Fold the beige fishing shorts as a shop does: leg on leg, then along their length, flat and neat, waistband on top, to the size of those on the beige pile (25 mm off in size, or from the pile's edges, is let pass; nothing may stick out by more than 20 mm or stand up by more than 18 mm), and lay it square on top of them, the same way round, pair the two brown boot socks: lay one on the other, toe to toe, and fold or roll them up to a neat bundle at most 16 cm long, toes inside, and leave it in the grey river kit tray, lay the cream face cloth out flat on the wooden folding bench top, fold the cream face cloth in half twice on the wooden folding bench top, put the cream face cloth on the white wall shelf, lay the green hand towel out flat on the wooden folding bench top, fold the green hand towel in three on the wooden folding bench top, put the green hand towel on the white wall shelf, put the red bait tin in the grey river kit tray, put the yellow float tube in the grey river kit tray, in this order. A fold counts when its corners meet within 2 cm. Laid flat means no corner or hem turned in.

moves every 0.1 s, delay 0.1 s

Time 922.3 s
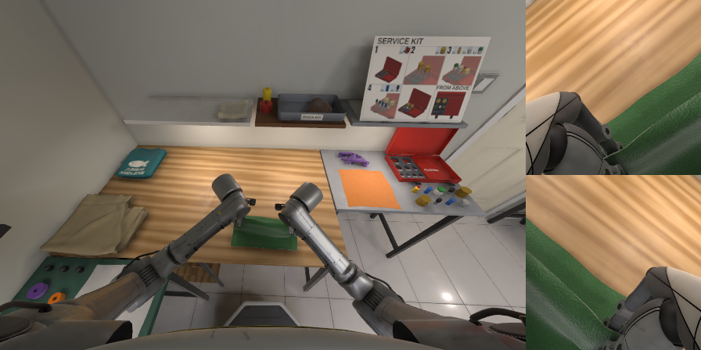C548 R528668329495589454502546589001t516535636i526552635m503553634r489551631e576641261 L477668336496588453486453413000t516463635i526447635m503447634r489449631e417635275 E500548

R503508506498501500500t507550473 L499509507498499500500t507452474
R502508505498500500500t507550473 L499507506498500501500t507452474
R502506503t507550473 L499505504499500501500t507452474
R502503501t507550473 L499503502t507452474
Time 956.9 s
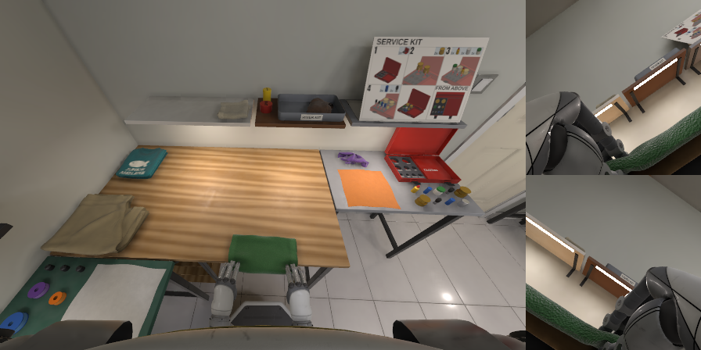C548 R525679294498544590499410544005t516536636i526557636m507557637r489551631e597636213 L474679297509543590496590457006t516466635i526444636m507444637r489448632e398635220 E500548

Rt507547475i492473487m498483491 Lt507452474i492528485m498517490
Rt507546475i492475487 Lt506454475i491527486m498517491
Rt507546475 Lt506455475i491526486
Rt507546474i492473486 L500500500t506455476i491527486
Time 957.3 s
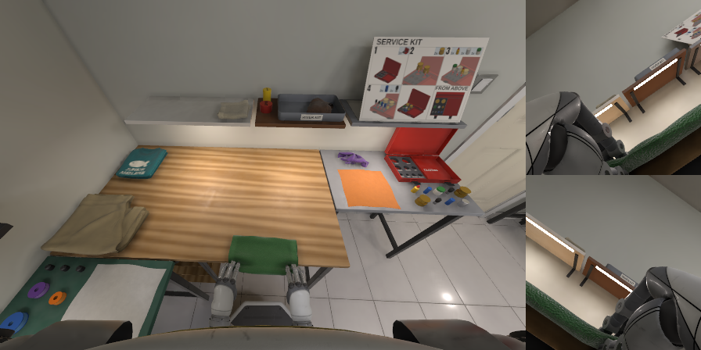C548 R525679294498544590499410544001t516538635i526555636m506556636r489551631e597636213 L474679297509543590496590457001t516462635i526445636m508444636r489449631e398635220 E500548

Rt507546474m499483491 Lt506455475
Rt507546474 Lt506455475
Rt507547474 Lt506454475i491528485m497518491
R500500501499500499500t507547474 L500499500499500500500t506454475
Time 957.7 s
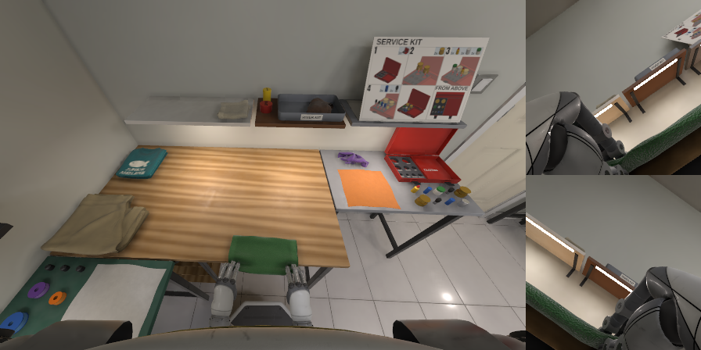C548 R525679294498543590499410543001t516538635i526555636m505556636r489551631e597636213 L474679296509543590496590457001t516462634i526445636m508444636r489449631e398635220 E500548

R500498502498500499500t507547474 L500497501497500500500t506454476
R501494503496500500500t507547474 L499494502496500501500t507454475
R501490504493501500500t507547474 L500490504494501501500t507454475
R501487505491501500500t507547474 L500487505491501501500t507454475
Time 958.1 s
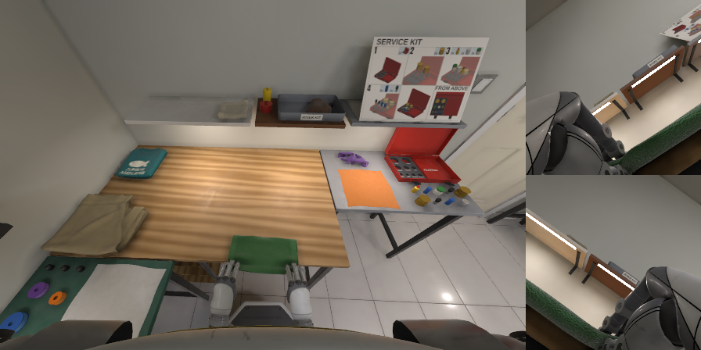C548 R526677294498548588499412547001t516538635i526555636m504556636r489551631e598635212 L473678297509547588495588453001t516463635i526445636m506445637r489449631e396634219 E500548

R501486505491501500500t507547474 L500485506490501501500t507454475
R501485506491501500500t507547474 L499485506491501501500t507454475
R501486506491501500500t507547474 L499486506492500501500t507454475
R501486506492500500500t507547474 L500486506492500501500t507454475
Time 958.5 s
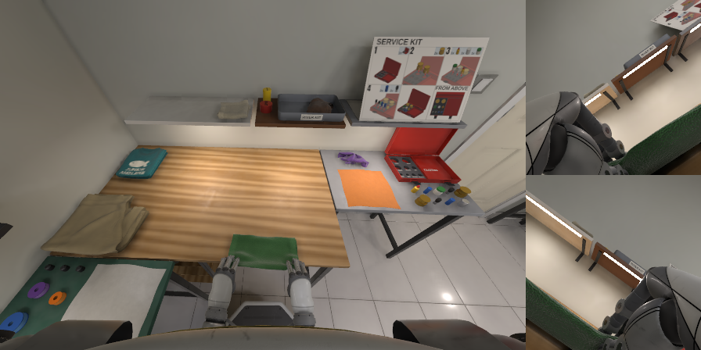C548 R526672297500560580500420560001t516538635i526554636m504556636r489551631e600633208 L473672299509559580493581441001t516463635i526445636m506445637r489449631e392631217 E500548

R501486506493500500500t507547474e500497490 L500486506493500500500t507454475
R501486507494500500500t507547474e498498490 L500486507494500500500t507454475
R500487506494500500500t507547474e497498492 L500487507494500501500t507454475
R501487507494500500500t507547474 L501487507493500501500t507454475
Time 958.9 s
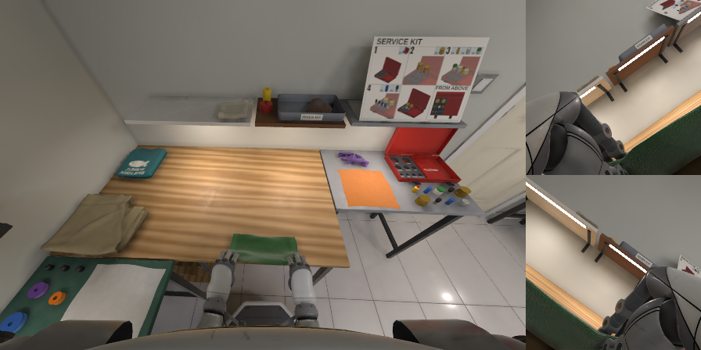C548 R526667299500568573500427568001t516538635i526554636m504556636r489551631e601632204 L474667302508568573492574433001t516463635i526445636m506445637r489449631e390630215 E500548

R501487507493500500500t507547474 L501487507493500501500t507454475
R501487507493500500500t507547474 L500486507494500501500t507454475
R501487507494500500500t507548474 L500486507494500501500t507454475
R501487508494500500500t507548474 L500487507493500501500t507454475
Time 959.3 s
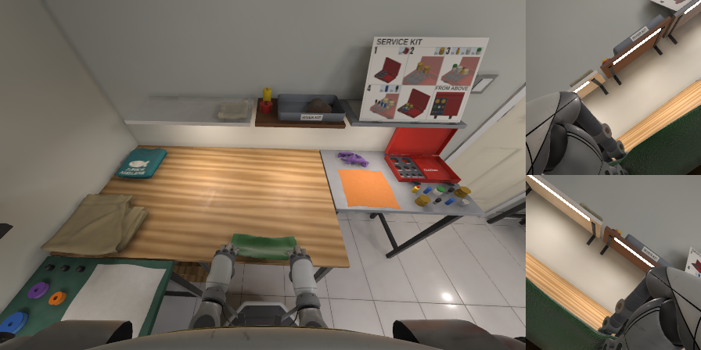C548 R526662302499575566500434575000t516538635i526554636m504555636r489551631e599631201 L474662305508575566491566426001t516463635i526445636m506445637r489449631e391630213 E500548

R501487508494501500500t507548474 L500488508493499501500t507454475
R501487508494501500500t507548474 L501488508494499501500t507454475
R501488508494500500500t507548474 L501488509495500500500t507454475
R501488509495500500500t507548474 L501488509495500500500t507454475
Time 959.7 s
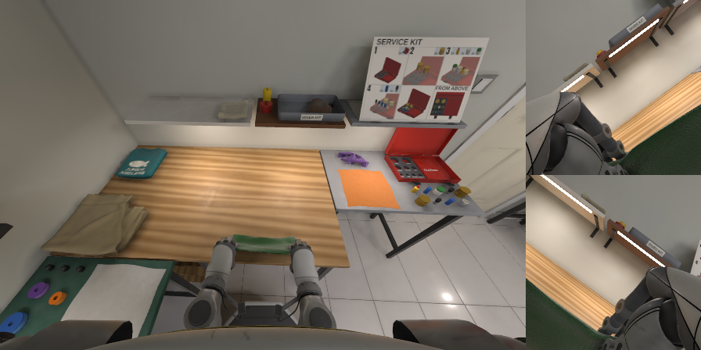C548 R527657305500581559500441581000t516538635i526554636m504555636r489551631e596633201 L474657308506581558491559420001t516462635i526445636m506445637r489449631e393631213 E500548

R501488509496500499500t507548474 L500489509495500501500t507454475
R501489509496500499500t507548474 L500489509496500501500t507454475
R501489509495500500500t507548474 L501489509496500501500t507454475
R501489509495500500500t507548473 L501489509495500501500t507454475
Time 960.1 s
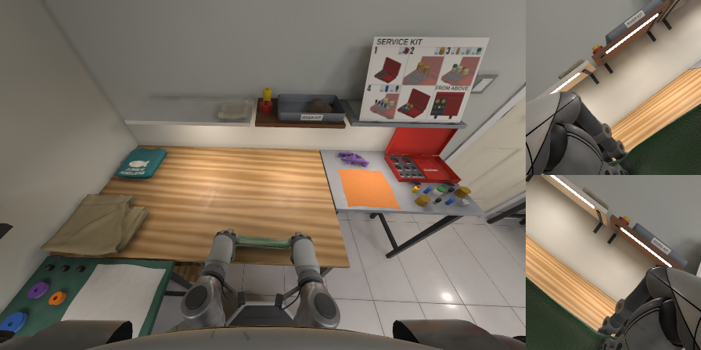C548 R527653309500585553499447585000t516538635i526554636m504555636r489551631e593635203 L474653312506585553490553416001t516462635i526445636m506445637r489449631e395633217 E500548

R501489510496500500500t507548473 L501489509495500500500t507454475
R502490510496500500500t507548474 L501489510496500501500t507454475
R502490510495501500500t507548474 L501490511496499501500t507454475
R501490510495501500500t507548474 L501490510495500501500t507454475
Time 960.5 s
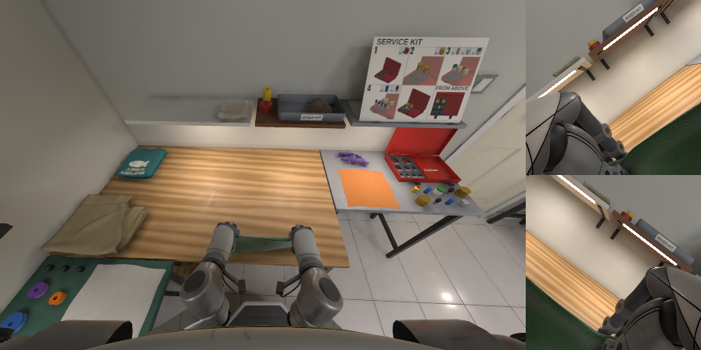C548 R527649313499588547499453588000t516538635i526554636m504555636r489551631e590638209 L475649316505588547490547412001t516462635i526445636m506445637r489449631e398636223 E500548

R500492508496500499500t507548474 L500492508496500501500t507454475
R500494505t507548473 L500494505497500500500t507454475
R500496502499500500500t507548473 L500496502t507454475
Rt507548474 Lt507454475
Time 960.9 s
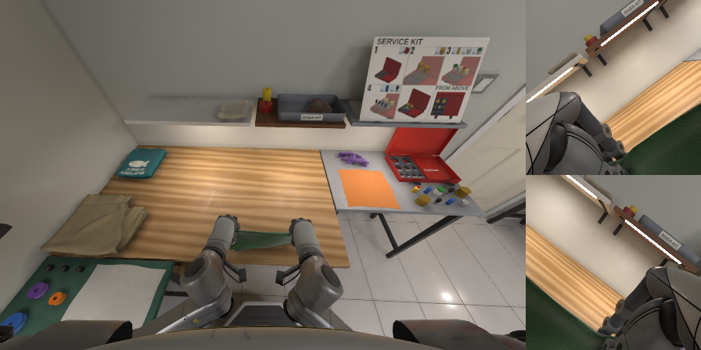C548 R527646316500590543499457590000t516538635i526554636m504555636r489551631e587640214 L475646319505591542490542410001t516462635i526445636m506445637r489449631e400637228 E500548

Rt507548474 Lt507454475
Rt507548474 Lt507454475
Rt507548474 Lt507454475
Rt507548473 Lt507454475
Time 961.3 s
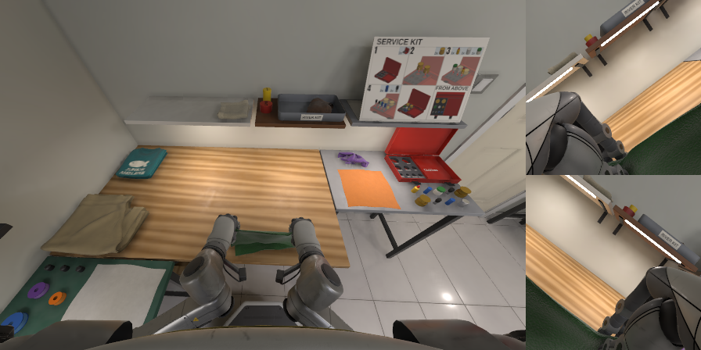C548 R527646316500591542500458591000t516538635i526554636m504555636r489551631e587640215 L475646319505591542490542410001t516462635i526445636m506445637r489449631e400638229 E500548

Rt507548473 Lt507454475
Rt507548474 Lt507454475
Rt507548474 Lt507454475
Rt507548474 Lt507454475
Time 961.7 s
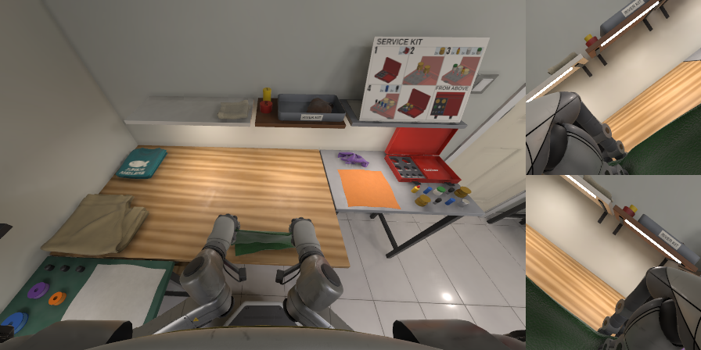C548 R527646316500591542500458591000t516538635i526554636m504555636r489551631e587640215 L475646319505591542490542410001t516462635i526445636m506445637r489449631e400638229 E500548

Rt507548473 Lt507454475
Rt507548473 Lt507454475
Rt507548474 Lt507454475
Rt507548474 Lt507454475
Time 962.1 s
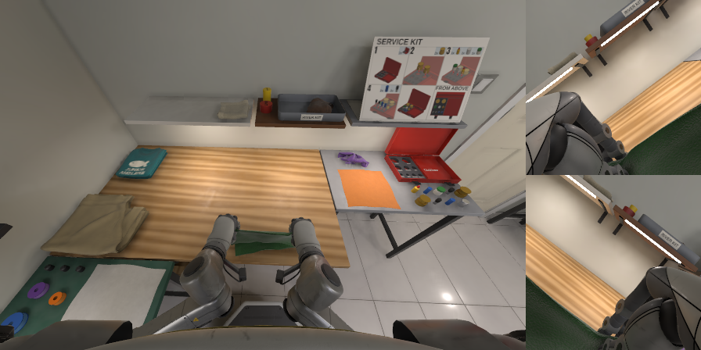C548 R527646316500591542500458591000t516538635i526554636m504555636r489551631e587640215 L475646319505591542490542410001t516462635i526445636m506445637r489449631e400638229 E500548

Rt507548474 Lt507454475
Rt507548473 Lt507454475
Rt507548473 Lt507454475
Rt507548474 Lt507454475
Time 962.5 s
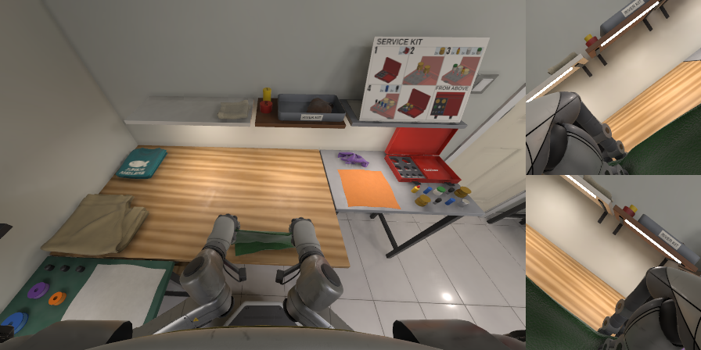C548 R527646316500591542500458591000t516538635i526554636m504555636r489551631e587640215 L475646319505591542490542410001t516462635i526445636m506445637r489449631e400638229 E500548

Rt507548474 Lt507454475
Rt507548474 Lt507454475
Rt507548473 Lt507454475
Rt507548473 Lt507454475
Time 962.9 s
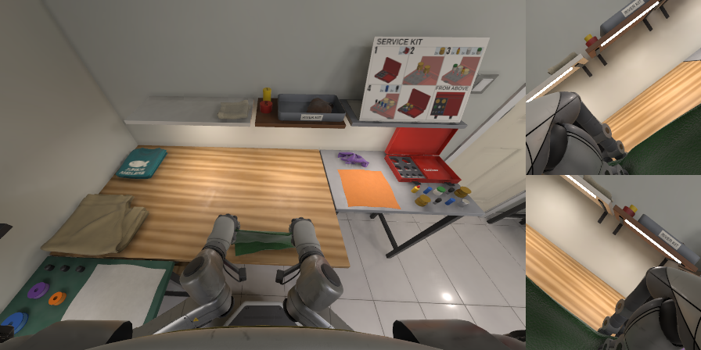C548 R527646316500591542500458591000t516538635i526554636m504555636r489551631e587640215 L475646319505591542490542410001t516462635i526445636m506445637r489449631e400638229 E500548

Rt507548474 Lt507454475
Rt507548474 Lt507454475
Rt507548474 Lt507454475
Rt507548473 Lt507454475
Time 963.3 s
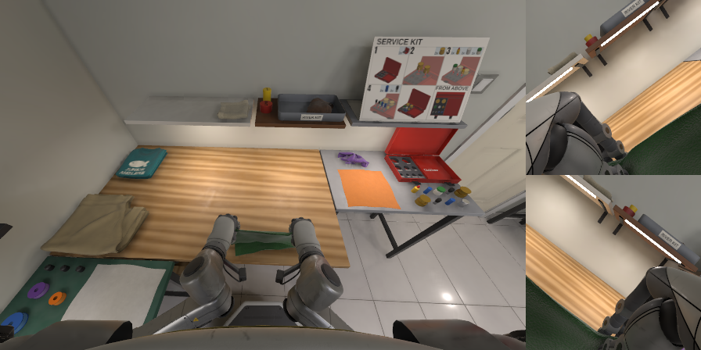C548 R527646316500591542500458591000t516538635i526554636m504555636r489551631e587640215 L475646319505591542490542410001t516462635i526445636m506445637r489449631e400638229 E500548

R501497499t507548473 L500497499t507454475
R501491499t507548474e501493501 L500492499t507454475e501493500
R500484499t507548474e501484501 L500484499t507454475e501484500
R500477499t507548474e500479501 L500477499t507454475e501479500
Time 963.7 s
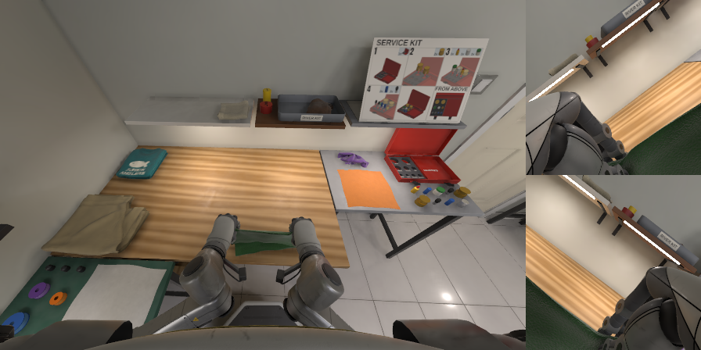C548 R528645316500591542500458591000t516538635i526554636m504555636r489551631e587641215 L475645319505591542490542410001t516462635i526445636m506445637r489449631e400639229 E500548

R501473499t507548473e498479501 L500473499t507454475e502479502
R501474499t507548473e499479501 L500474499t507454475e501479502
R500477499t507548474e500479501 L500477499t507454475e500479501
R500479499t507548474e500479500 L500479499t507454475e500479500
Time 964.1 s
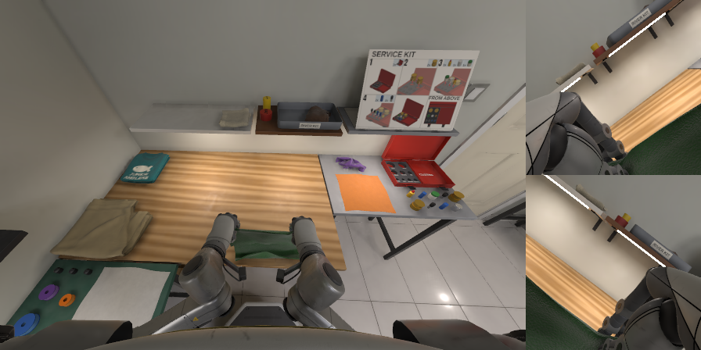C548 R527644316500591542500458591000t516538635i526554636m504555636r489551631e587641216 L475644319505591542490542410001t516462635i526445636m506445637r489449631e401638230 E500548

R500478499t507548474e500479500 L500479499t507454475e500479500
R501479499t507548473e500479500 L500479499t507454475e500479500
R501479499t507548473e500479500 L500479499t507454475e500479500
R500479499t507548474e500479499 L500479499t507454475e499479500
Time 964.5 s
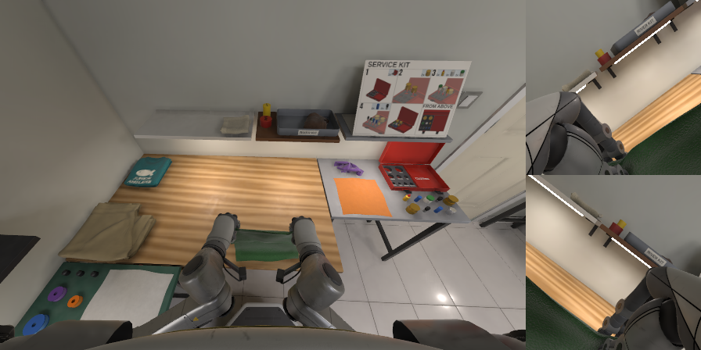C548 R528644316500591542500458591000t516538635i526554636m504555636r489551631e587642216 L475644319505591542490542410001t516462635i526445636m506445637r489449631e401639230 E500548

R500483499t507548474e502478499 L499483499t507454475e498478498
R500490499t507548474e503483498 L499490498t507454475e498483498
Rt507548473e502492499 L500496498t507454475
Rt507548473 Lt507454475
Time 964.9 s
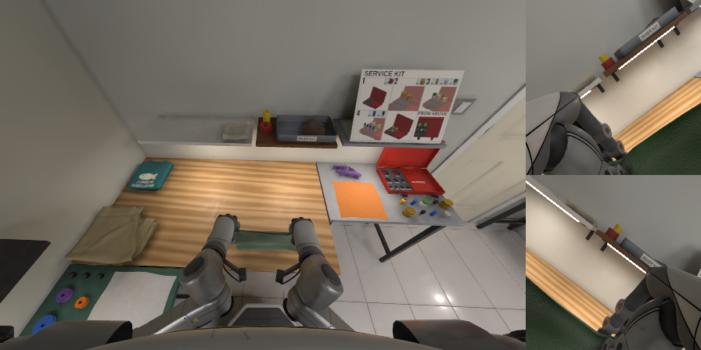C548 R527646316500591542500458591000t516538635i526554636m504555636r489551631e587640215 L475646319505591542490542410001t516462635i526445636m506445637r489449631e400638229 E500548

Rt507548474 Lt507454475
Rt507548474 Lt507454475
Rt507548474 Lt507454475
Rt507548473 Lt507454475
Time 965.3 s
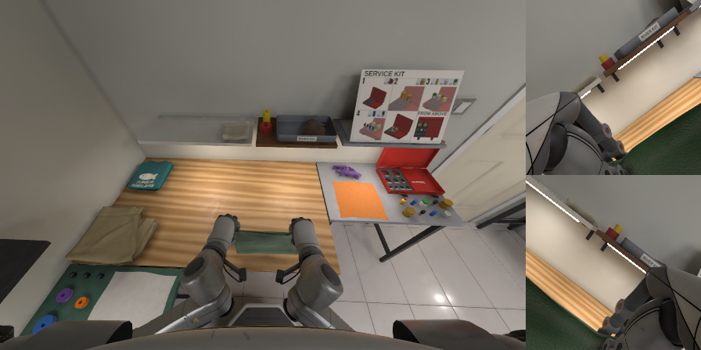C548 R527646316500591542500458591000t516538635i526554636m504555636r489551631e587640215 L475646319505591542490542410001t516462635i526445636m506445637r489449631e400638229 E500548

Rt507548473 L500499499t507454475
Rt507548474 Lt507454475
Rt507548474 Lt507454475
Rt507548474 Lt507454475
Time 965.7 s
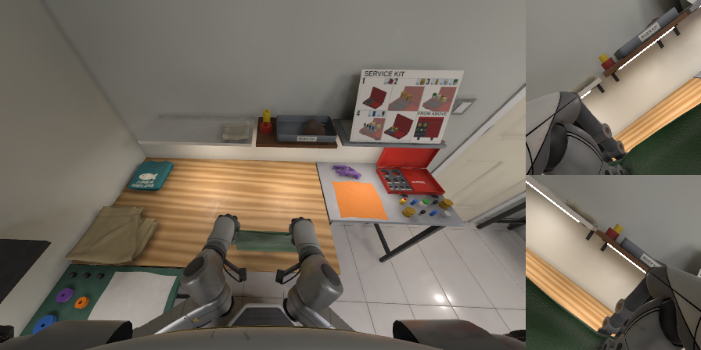C548 R527646316500591542500458591000t516538635i526554636m504555636r489551631e587640215 L475646319505591542490542410001t516462635i526445636m506445637r489449631e400638229 E500548

Rt507548473 Lt507454475
Rt507548473 Lt507454475
Rt507548473 Lt507454475
Rt507548474 Lt507454475
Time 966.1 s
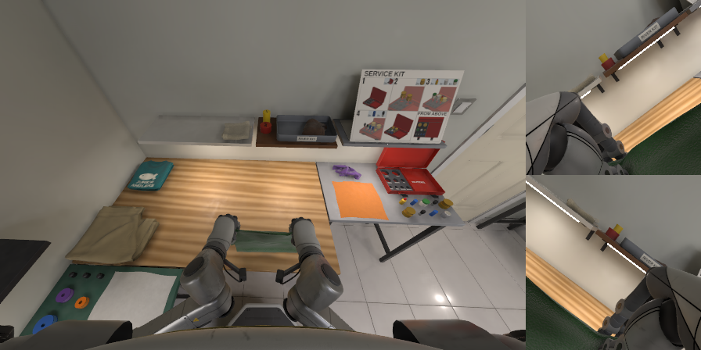C548 R527646316500591542500458591000t516538635i526554636m504555636r489551631e587640215 L475646319505591542490542410001t516462635i526445636m506445637r489449631e400638229 E500548

Rt507548474 Lt507454475
Rt507548474 Lt507454475
Rt507548473 Lt507454475
Rt507548473 Lt507454475
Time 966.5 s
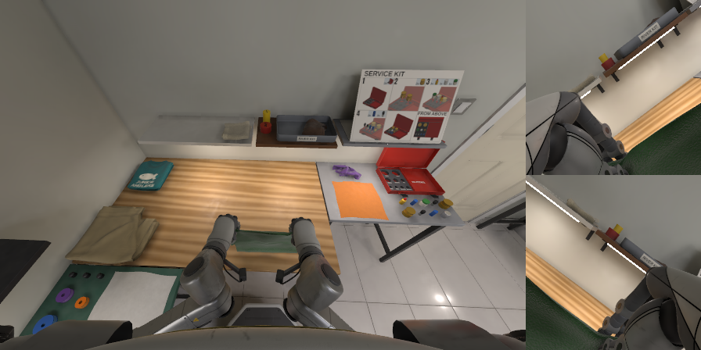C548 R527646316500591542500458591000t516538635i526554636m504555636r489551631e587640215 L475646319505591542490542410001t516462635i526445636m506445637r489449631e400638229 E500548

Rt507548473 Lt507454475
Rt507548474 Lt507454475
Rt507548474 Lt507454475
Rt507548473 Lt507454475
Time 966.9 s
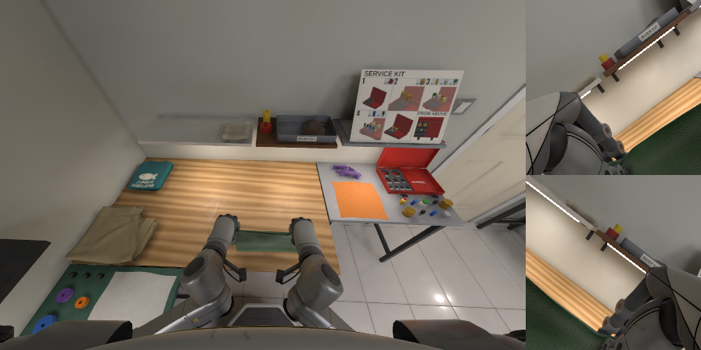C548 R527646316500591542500458591000t516538635i526554636m504555636r489551631e587640215 L475646319505591542490542410001t516462635i526445636m506445637r489449631e400638229 E500548

Rt507548473 Lt507454475
Rt507548473 Lt507454475
Rt507548474 Lt507454475
Rt507548474 Lt507454475
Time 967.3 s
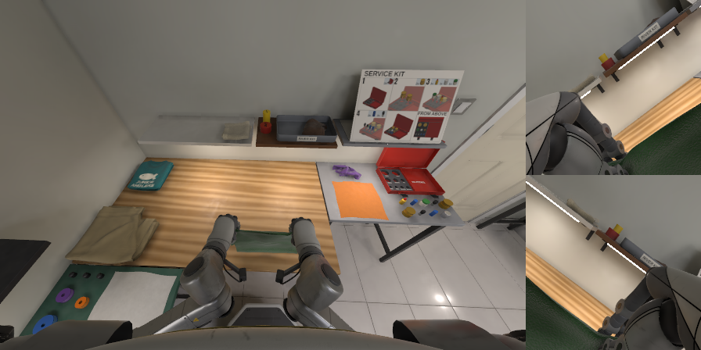C548 R527646316500591542500458591000t516538635i526554636m504555636r489551631e587640215 L475646319505591542490542410001t516462635i526445636m506445637r489449631e400638229 E500548

Rt507548473 Lt507454475
Rt507548473 Lt507454475
Rt507548473 Lt507454475
Rt507548474 Lt507454475
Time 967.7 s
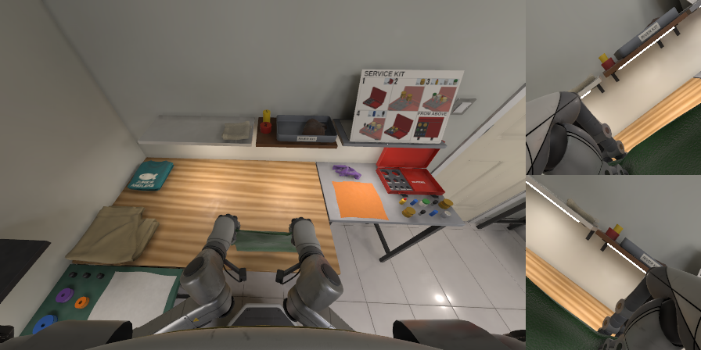C548 R527646316500591542500458591000t516538635i526554636m504555636r489551631e587640215 L475646319505591542490542410001t516462635i526445636m506445637r489449631e400638229 E500548

Rt507548474 Lt507454475
Rt507548473 Lt507454475
Rt507548473 Lt507454475
Rt507548473 Lt507454475
R501501501499500500500t507548474 L500501501499500500500t507454475
R501503503498500500500t507548474 L500503503498500501500t507454475
R501505506496500500500t507548473 L501505507497500501500t507454475
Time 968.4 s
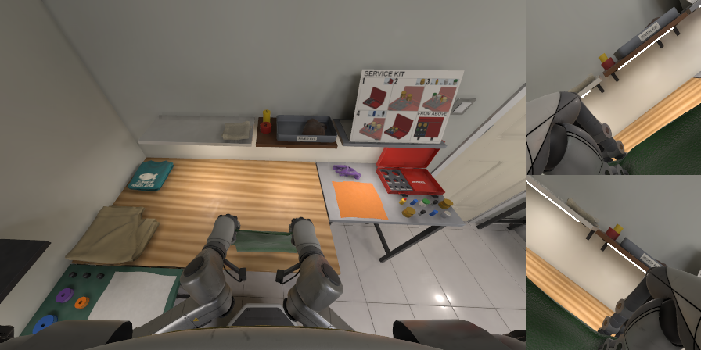C548 R528646317500591541500459591000t516538635i526554636m504555636r489551631e587641216 L475647320505591541490541410001t516462635i526445636m506445637r489449631e401638230 E500548

R501507509495500500500t507548473 L501507509495500501500t507454475
R502508510495500500500t507548473 L500508509495500500500t507454475
R502508510495500500500t507548474 L500507509495500500500t507454475
R501508509495500500500t507548474 L501508509495500501500t507454475
